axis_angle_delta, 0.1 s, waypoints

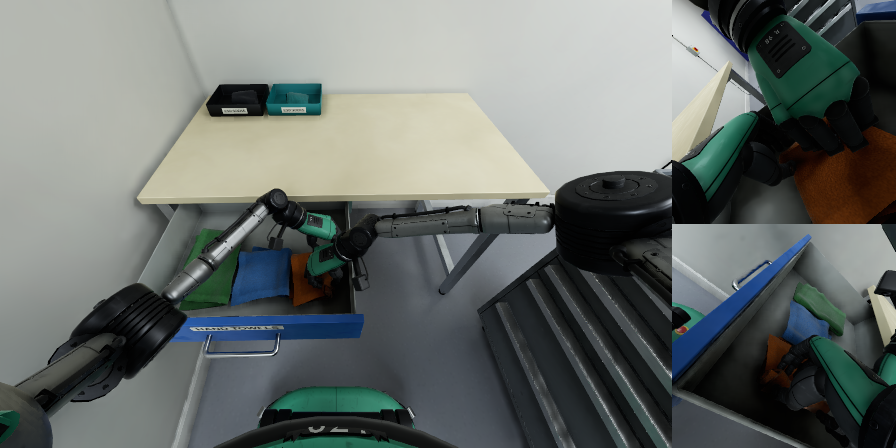R 415 26 707, 0 -8 -100, 0 100 -8, 22, tips 15 28 124, 21 66 125, 4 66 125, -12 66 122, -27 68 109. L 517 28 706, 1 -10 -99, 1 99 -10, 22, tips 15 -28 124, 21 -66 126, 4 -65 125, -13 -65 122, -28 -68 109. Base. Head 0 44. Camera 132 0 1297, 63 0 -77, 0 -100 0

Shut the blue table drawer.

right position: 0.0 -0.8 0.6; rotation: -1.00 0.00 0.00 4.0; gripper: 2.2; thumb: 0.0 0.0 0.1; index: 0.0 0.0 0.0; middle: 0.0 0.0 0.0; ring: 0.0 0.0 0.0; little: -0.1 0.0 0.0
left position: 0.0 -0.8 0.4; rotation: -1.00 0.00 0.00 4.0; gripper: 2.2; thumb: 0.0 -0.1 0.0; index: 0.0 0.0 0.0; middle: 0.0 0.0 0.0; ring: 0.1 0.0 0.0; little: 0.0 0.0 0.0
base: 0.0 0.1 0.0
head: -1.0 -0.1
